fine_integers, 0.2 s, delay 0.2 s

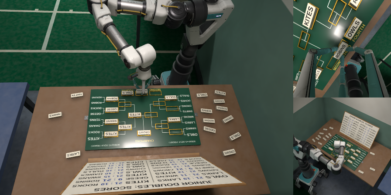R 286 -421 848, 2 -1 -100, -98 17 -2, 27, tips 0 -22 200, 16 10 199, -15 10 199. Base. Camera 825 -595 1743, -47 18 -87, 24 97 8
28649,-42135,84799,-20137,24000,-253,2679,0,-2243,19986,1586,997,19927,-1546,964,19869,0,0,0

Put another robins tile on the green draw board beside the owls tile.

28597,-42084,83693,-20452,23924,-458,1138,0,-1208,19759,1358,228,19784,-1417,283,19754,18,-4,3
